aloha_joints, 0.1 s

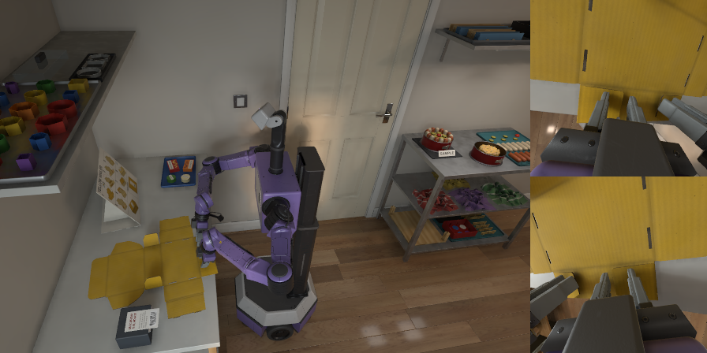R joints 76 9 98 100 -83 -96 109, 421 131 808, 16 30 -94, 18 -95 -27, 33. L joints 117 88 57 138 -75 -78 85, 398 250 809, 25 -23 -94, 18 -95 27, 34. Torso joints 618. Base. Camera 286 1229 2019, -12 -79 -60, -99 12 4
[2.039, 1.529, 0.999, 2.407, -1.304, -1.354, 1.483, 0.36, 1.321, 0.155, 1.711, 1.742, -1.448, -1.680, 1.910, 0.35, 0.618, 0.000, 0.000, 0.000]

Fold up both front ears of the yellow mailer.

[2.084, 1.606, 1.037, 2.417, -1.210, -1.423, 1.441, 0.36, 1.348, 0.207, 1.744, 1.788, -1.397, -1.682, 1.905, 0.35, 0.617, 0.000, 0.000, 0.000]
